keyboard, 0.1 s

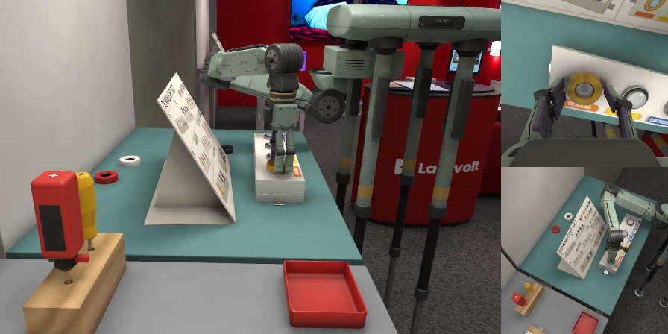R 79 329 964, 0 100 0, -24 0 97, 67. Base. Camera 413, 1 34 94, 100 -3 0

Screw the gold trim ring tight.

> q12
